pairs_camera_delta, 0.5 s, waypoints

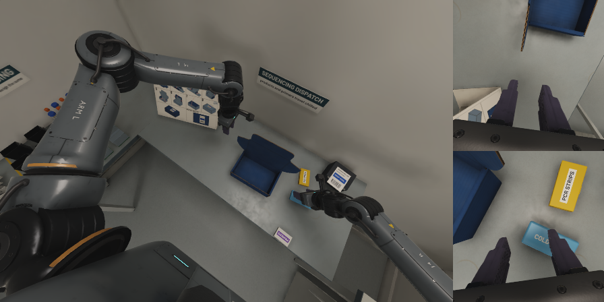R 364 204 728, -5 9 100, 99 -14 6, 56. L 9 -105 707, 0 39 92, -51 79 -33, 32. Base. Camera 1664, 0 -39 -92

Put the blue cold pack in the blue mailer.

R: position x=+13 y=+8 z=+9 rotation rx=+0.1 ry=+15.2 rz=+35.2 grip=+26 | L: position x=+0 y=+0 z=+0 rotation rx=+0.1 ry=+0.0 rz=-0.1 | base forward=+0 left=+0 turn_left=+0.0
